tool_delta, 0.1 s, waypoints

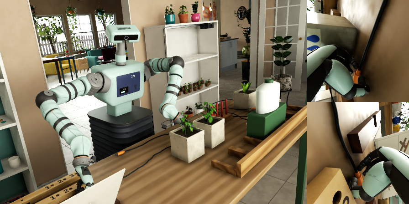R -316 563 734, -37 86 -36, 68 -1 -73, 10, tips 14 23 90, 14 56 91, 6 37 62. L 163 563 1184, 40 84 37, -68 0 73, 11, tips 14 -23 90, 14 -56 91, 5 -36 62. Base. Camera 564, -3 29 96, 100 9 0

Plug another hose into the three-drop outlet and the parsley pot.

R500500501500500499501t501500500i500500500m500500499 L503499501500500502501t500500500i500501500m500500500 B500500500
